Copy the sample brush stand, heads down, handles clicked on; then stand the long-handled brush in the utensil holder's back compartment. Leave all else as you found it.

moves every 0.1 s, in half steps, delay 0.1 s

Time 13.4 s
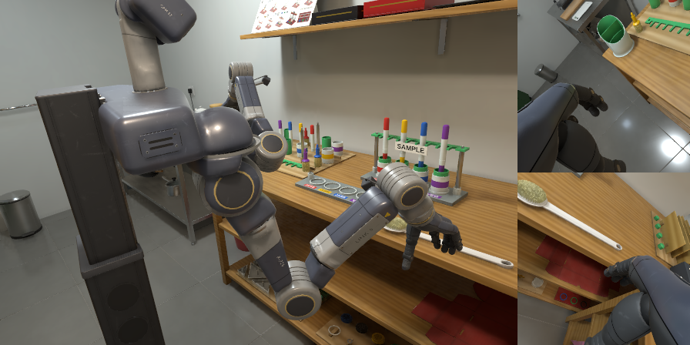C521 R578616411500600500587500549096t515488623i521606624m504606625r487607622l472604602e503620396 L475570559500600500541500409072t515496625i523410626m506410625r490460566l478461559e498570479

B508544470
B509550466
B510555463
B512559460
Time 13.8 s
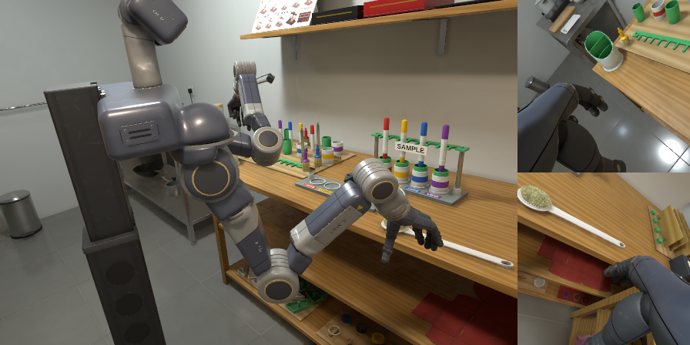C521 R569616417500600500592500540096t515488623i521606624m504606625r487607622l472604602e494620410 L481570575500600500531500405072t515496625i523410626m506410625r490460566l478461559e497570493

B513562458
B513565456
B513567454
B514569453
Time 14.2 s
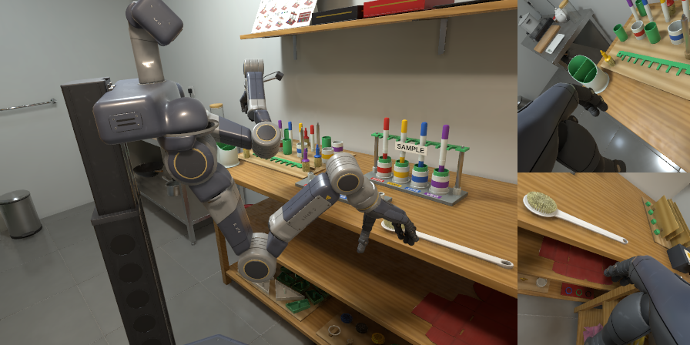C521 R559616427500600500596500527096t515488623i521606624m504606625r487607622l472604602e484620430 L493571595500600500518500402072t515496625i523410626m506410625r490460566l478461559e497570512

B514570453
B514569453
B513567454
B513565456
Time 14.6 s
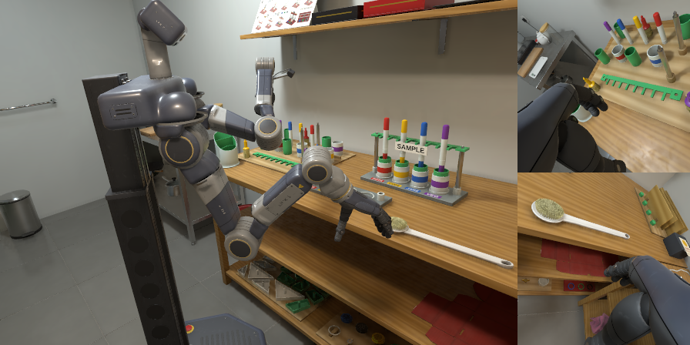C521 R550616439500600500599500513096t515488623i521606624m504606625r487607622l472604602e476620452 L509571615500600499504499400072t515496625i523410626m506410625r490460566l478461559e501570531

B512562458
B511558460
R497500499 B510554463
B509549467
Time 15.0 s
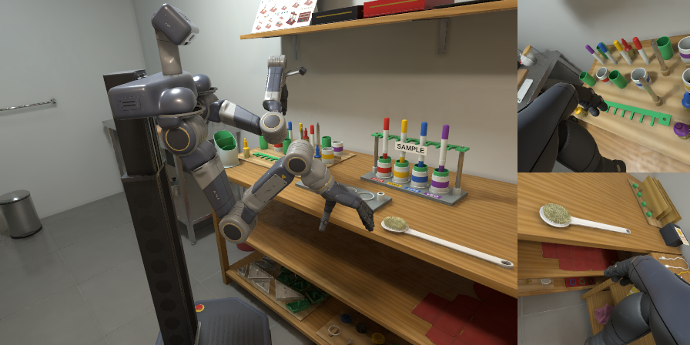C521 R543616450500600500600500500096t515488623i521606624m504606625r487607622l472604602e471620472 L524571630500600499492499400072t515496625i523410626m506410625r490460566l478461559e506570548

B508543472
B507536476
B505529480
B504522485
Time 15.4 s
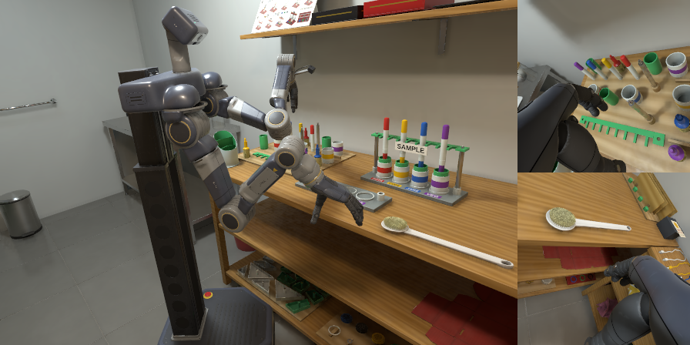C521 R540616457500600500600500493096t515488623i521606624m504606625r487607622l472604602e470620485 L535571638500600499484499401072t515496625i523410626m506410625r490460566l478461559e511570558

B502515490
B501507495
hold
hold
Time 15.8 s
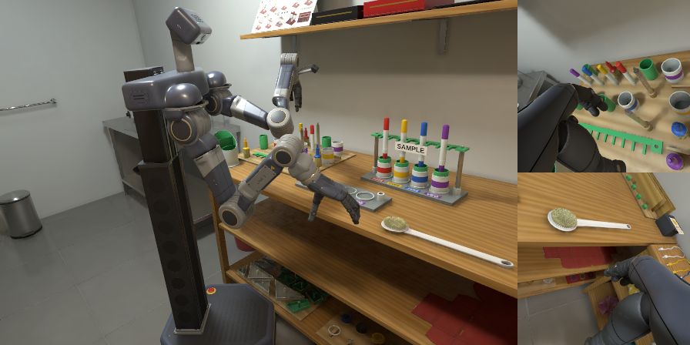C521 R539616459500600500600500491096t515488623i521606624m504606625r487607622l472604602e469620488 L538571640500600499482499402072t515496625i523410626m506410625r490460566l478461559e512570560

hold
hold
hold
hold
